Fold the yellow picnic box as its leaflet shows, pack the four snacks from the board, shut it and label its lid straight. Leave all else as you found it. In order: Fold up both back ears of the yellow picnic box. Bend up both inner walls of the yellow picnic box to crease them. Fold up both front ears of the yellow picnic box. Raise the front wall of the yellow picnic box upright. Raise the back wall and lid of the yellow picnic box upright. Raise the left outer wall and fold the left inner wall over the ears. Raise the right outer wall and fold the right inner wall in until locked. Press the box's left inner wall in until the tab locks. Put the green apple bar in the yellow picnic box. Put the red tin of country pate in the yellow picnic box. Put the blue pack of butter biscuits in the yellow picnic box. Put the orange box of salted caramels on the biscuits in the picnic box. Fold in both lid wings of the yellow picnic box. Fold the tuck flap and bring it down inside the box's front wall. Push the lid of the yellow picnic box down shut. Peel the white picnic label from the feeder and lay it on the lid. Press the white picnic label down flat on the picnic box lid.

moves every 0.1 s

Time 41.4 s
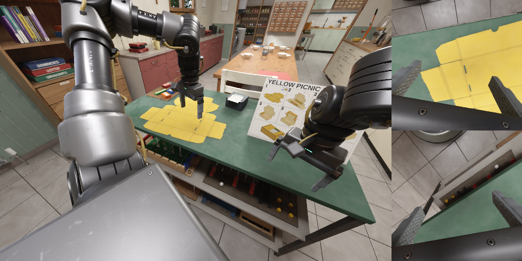C541 R571586303500600500437500577110e577487242 L498581378500600500437500577110e442495353 E550540

hold
R500499500 L500498500
R500495500e500495500 L500495500e500495500
R500490500e500490500 L500491500e500491500
R500485499e500485500 L500486499e500486501
R500482499e500482500 L500482499e500482500
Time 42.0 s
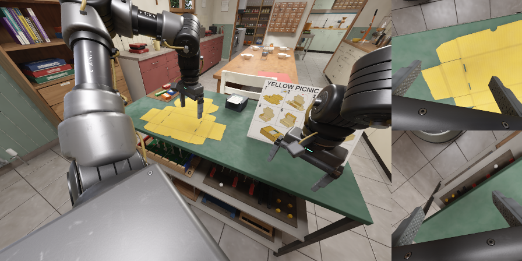C541 R571585303500600500437500577110e577487242 L498581378500600500437500577110e442495353 E550540

R500477500e500478499 L500476500e500478499
R500474500e499476498 L500473500e500475498
R500474500e499476499 L500474500e500476498
R500475499e500477499 L500475500e500477499
R500477500e500478500 L500477500e500478500
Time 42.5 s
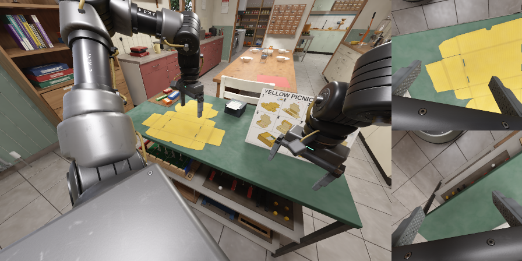C540 R571584303500600500437500577110e576486241 L498579378500600500437500577110e442494352 E550540

R500478500e500478500 L500478499e500478500
R500479500e500478501 L500479499e500478500
R500478499e500478500 L500478500e500478500
R500479499e500479500 L500479500e500479501
R501478500e500478500 L500478500e500478500
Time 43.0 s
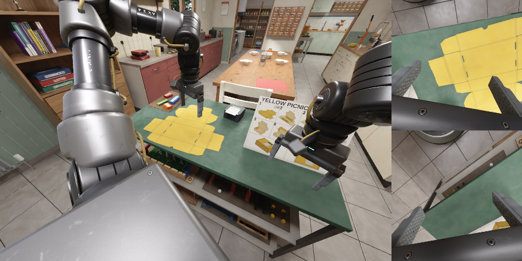C540 R571584303500600500437500577110e576486241 L498579378500600500437500577110e442494352 E550540

R501478500e500478501 L500478499e500478500
R500477500e500478500 L500477500e500477500
R500478500e500478500 L500478500e500478500
R500477500e500478500 L500477500e500478500
R500479500e500478500 L500478499e500478500
